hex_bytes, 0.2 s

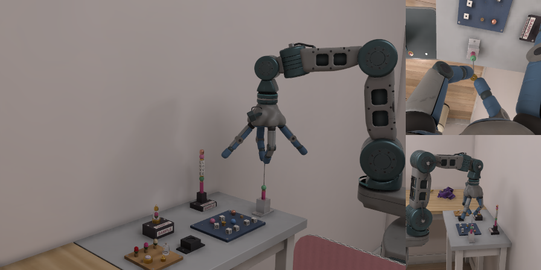R 187 345 1323, 0 100 0, -20 0 98, 9, tips 0 -13 157, 121 0 141, 0 15 157, -121 0 141. Camera 521, 0 21 98, 100 -1 0

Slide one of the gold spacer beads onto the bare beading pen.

800805843800800800F74800800800800800800800800800800800800
